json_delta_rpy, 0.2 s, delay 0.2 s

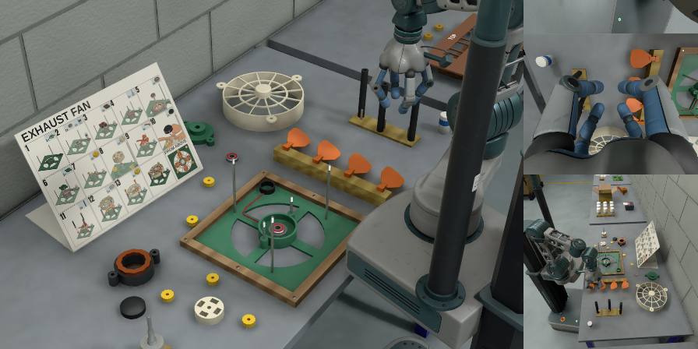R 346 -190 988, 0 1 -100, 55 83 1, 40, tips 0 -29 157, 30 0 157, 0 30 158, -30 0 157. Base. Camera -609 1089 2024, 58 -52 -63, -67 -74 0

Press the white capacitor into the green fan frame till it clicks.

{"arm": {"position": {"x": 0.2, "y": -47.4, "z": -1.7}}}
